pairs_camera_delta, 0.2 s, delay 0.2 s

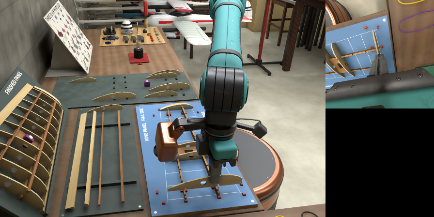R 118 157 704, 0 87 49, 15 48 -86, 2. Camera 538, 0 -87 -49

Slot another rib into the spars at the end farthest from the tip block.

position x=+0 y=+9 z=+5 rotation rx=-0.4 ry=+0.0 rz=+0.0 grip=-2
